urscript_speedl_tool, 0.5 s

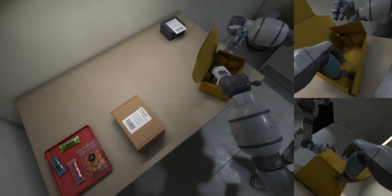R 399 653 603, -55 30 -78, 2 -93 -37, 81, tips 21 6 153, 30 107 155, 6 107 154. L 344 751 459, 16 98 9, 19 6 -98, 33, tips 22 -32 153, 30 -84 155, 6 -86 155. Base. Camera 776, -4 89 45, 100 4 0

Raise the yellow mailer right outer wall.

speedl(in_tool([0.001, -0.014, -0.002, 0.00, 0.00, 0.00]), a=5) # right
rq_move(152) # right
set_thumb([0.000, 0.026, 0.000]) # right
set_index([0.000, -0.023, 0.000]) # right
set_middle([0.000, -0.022, 0.000]) # right
speedl(in_tool([0.000, 0.000, 0.000, 0.00, 0.00, 0.00]), a=5) # left
rq_move(185) # left
set_thumb([-0.002, -0.002, 0.000]) # left
set_index([0.000, 0.000, 0.000]) # left
set_middle([0.000, 0.002, 0.000]) # left
set_base([0.000, 0.000, 0.000])
